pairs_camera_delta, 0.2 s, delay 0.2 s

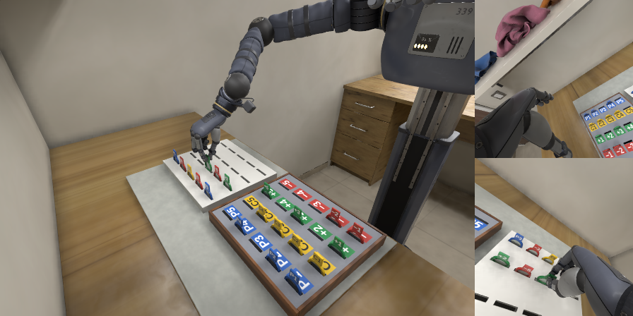R -90 -3 742, -3 86 50, -88 22 -42, 0, tips 15 38 124, 16 53 126, 6 44 73, -10 40 65, -21 39 58. L 180 -172 260, 3 85 53, 78 -35 52, 96, tips 15 12 123, 21 -106 124, 4 -106 125, -13 -107 122, -28 -104 102. Base. Camera 1325, -3 -85 -53

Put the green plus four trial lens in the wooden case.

R: position x=+28 y=-35 z=-54 grip=+1 thumb thumb_x=+1 thumb_y=+8 thumb_z=-3 index index_x=+1 index_y=-7 index_z=-3 middle middle_x=+0 middle_y=+0 middle_z=-4 ring ring_x=+0 ring_y=+0 ring_z=-4 little little_x=+1 little_y=+1 little_z=-4 | L: position x=+0 y=+0 z=+0 | base forward=+0 left=+0 turn_left=+0.0
